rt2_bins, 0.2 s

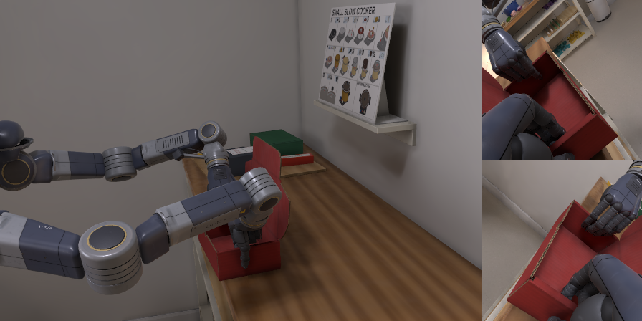R 609 -94 899, 1 5 -100, -8 100 4, 2, tips 15 32 124, 17 53 123, 7 45 59, -10 43 56, -22 42 51. L 590 120 911, 0 -7 -100, 1 100 -7, 4, tips 15 -35 124, 19 -54 125, 3 -54 125, -12 -53 122, -28 -52 109. Base. Camera 445 -1094 1421, 17 95 -28, 98 -19 -6

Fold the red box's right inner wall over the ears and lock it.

0 129 128 127 128 128 128 255 128 128 128 128 128 128 128 128 128 128 128 128 128 128 128 128 128 128 128 128 128 255 128 128 128 128 128 128 128 128 128 128 128 128 128 128 128 128 128 128
